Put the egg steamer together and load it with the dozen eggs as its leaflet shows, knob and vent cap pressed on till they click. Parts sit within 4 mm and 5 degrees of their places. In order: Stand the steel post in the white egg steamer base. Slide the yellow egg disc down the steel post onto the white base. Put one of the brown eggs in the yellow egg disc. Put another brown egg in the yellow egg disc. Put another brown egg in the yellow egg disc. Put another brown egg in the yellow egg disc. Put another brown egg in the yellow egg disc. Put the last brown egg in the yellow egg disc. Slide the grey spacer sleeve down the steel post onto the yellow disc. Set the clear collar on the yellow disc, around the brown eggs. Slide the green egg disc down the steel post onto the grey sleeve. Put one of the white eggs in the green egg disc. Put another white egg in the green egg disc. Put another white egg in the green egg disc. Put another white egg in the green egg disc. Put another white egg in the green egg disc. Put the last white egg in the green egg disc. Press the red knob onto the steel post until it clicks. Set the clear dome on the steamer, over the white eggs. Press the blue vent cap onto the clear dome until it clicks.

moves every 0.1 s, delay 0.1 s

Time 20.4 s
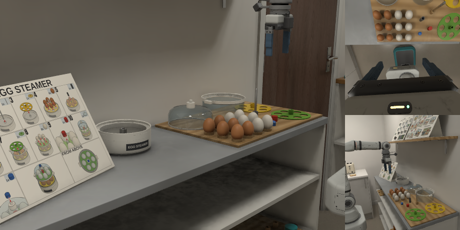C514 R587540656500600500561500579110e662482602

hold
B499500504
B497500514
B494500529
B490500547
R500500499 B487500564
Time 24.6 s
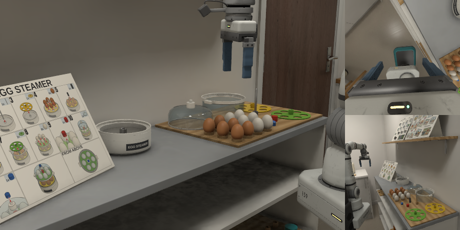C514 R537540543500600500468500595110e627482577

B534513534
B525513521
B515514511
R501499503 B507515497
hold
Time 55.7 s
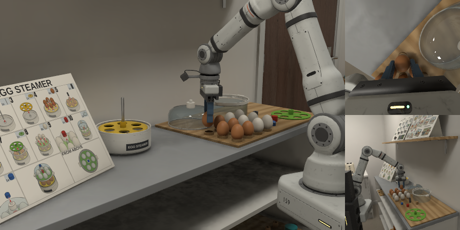C514 R528597658500600500488500599042e582491600

R452487489
R448490488499499500500
R446492489499499500500
R447493489
R447493488500499501500
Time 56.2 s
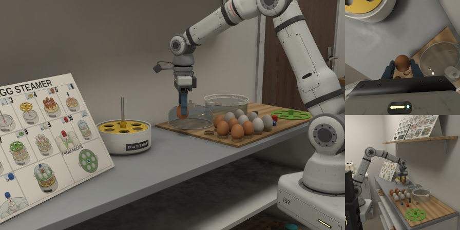C514 R504590652501600500486500599042e571495600

R447493488
R447493488500499501500
R448494488500499500500
R448494488500499500500
R447495487500499501500
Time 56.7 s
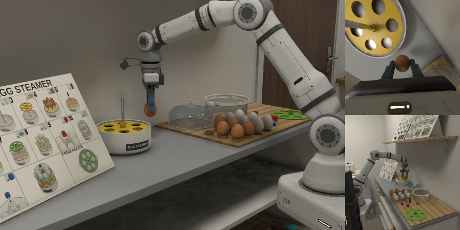C514 R477586646501600500485500599042e554505602

R448496486500499501500
R452500480500499501500
R457504475500499500500
R469506473
R481508477500499500500
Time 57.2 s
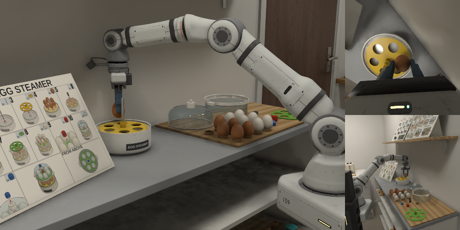C514 R451585636500600500483500599042e536522601

R492505486500499501500
hold
hold
hold
R500506500
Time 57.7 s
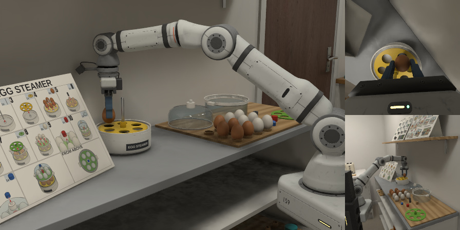C514 R446588630500600500482500598042e533524598

R499512500
R499514500
R500510500
R501505500
hold
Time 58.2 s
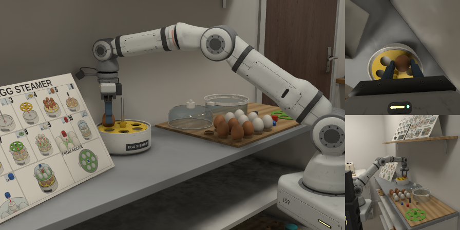C514 R446592630500600500482500598042e533525599

hold
R500503500500500500512
hold
hold
hold
R501492500
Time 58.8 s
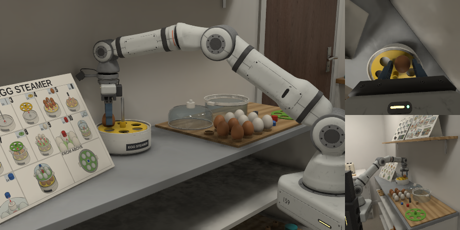C514 R446593630500600500482500598054e533525599

R501480500
R509473497
R523475492
R539482491501501500500
R550491495
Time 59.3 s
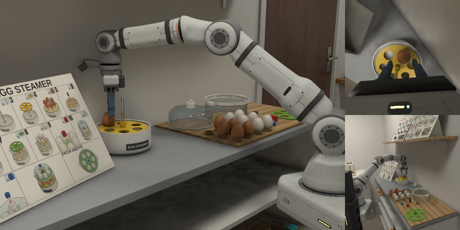C514 R450584628500600500482500598054e537519597

R555498503501501500500
R557503509501501500500
R557505512502501499500
R556507514502501499500
R555507514
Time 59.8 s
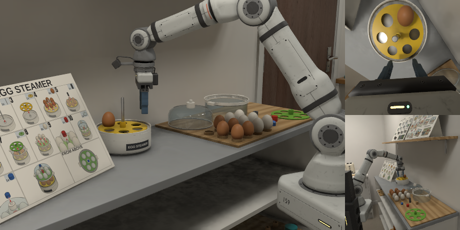C514 R478584630499600503484497599054e559499593

R556507514501501500500
R557507513502501500500
R556508513502501500500
R555508514501501499500
R555509515501501499500
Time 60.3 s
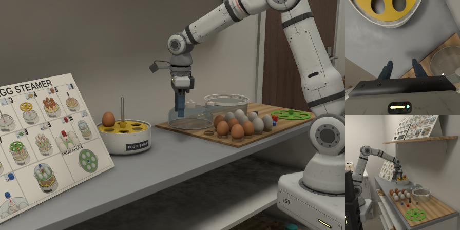C514 R507588638498600505485494599054e578490590

R556509516502501500500
R556509516502501500500
R550508514502501499500
R540507512501501499500
R525504508
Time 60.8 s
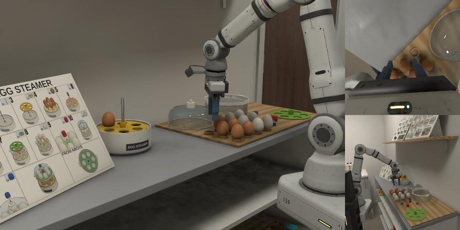C514 R535593646498600508487492599054e592485587

R512502504
hold
hold
hold
R500510500
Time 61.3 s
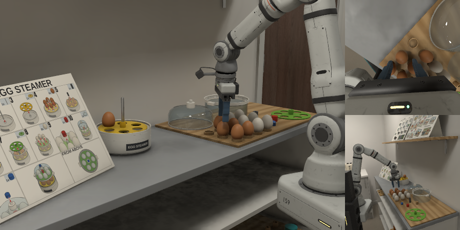C514 R542594648499600508488492599054e595485587

R500521500
R500526500
R500522500
R500513500
hold
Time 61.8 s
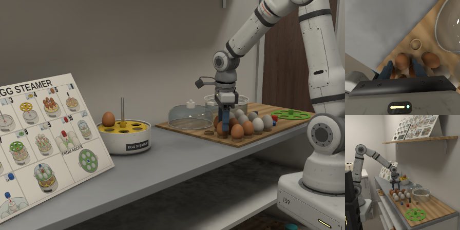C514 R542604648499600508488492599054e590487591

hold
hold
R500500500500500500495
hold
hold
hold
